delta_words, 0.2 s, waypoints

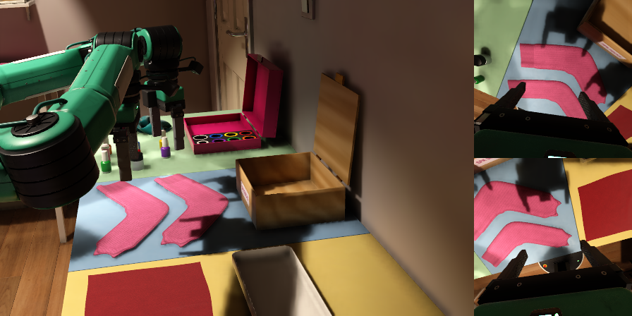R -218 369 1053, 0 100 0, 6 0 -100, 110. L -171 386 1265, -1 100 1, 51 1 -86, 110. Base. Camera 1312, -1 33 94, 100 4 0

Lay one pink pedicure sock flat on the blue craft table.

R left 1 away 1 tipaway 0 L left 1 up 1 tipaway 0 B513562562
